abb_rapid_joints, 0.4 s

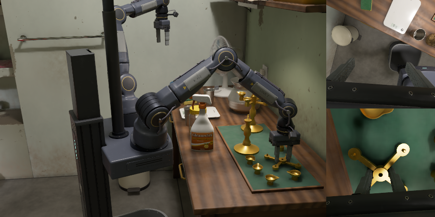R joints -4 59 -47 72 26 54 72, 552 -392 35, 0 0 -100, -95 33 0, 36. L joints 13 3 0 69 -20 102 -18, 372 416 430, 0 0 -100, 0 -100 0, 110. Torso joints 463. Base. Camera -373 -1369 727, 36 87 -34, 92 -39 -3
T_ROB_R: MoveAbsJ [-4.1,59.0,-47.5,71.9,25.9,53.7,72.3], vmax, fine, tool0;
T_ROB_R: g_MoveTo 36.3;
T_ROB_L: MoveAbsJ [12.8,3.3,-0.2,69.3,-19.9,102.0,-18.1], vmax, fine, tool0;
T_ROB_L: g_MoveTo 110.0;
Set_torso [462.7];
Set_base [0.0,0.0,0.0];

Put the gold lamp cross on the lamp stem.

T_ROB_R: MoveAbsJ [-12.5,50.7,-52.7,73.7,22.5,62.2,80.1], vmax, fine, tool0;
T_ROB_R: g_MoveTo 0.0;
Set_base [0.0,0.1,0.0];
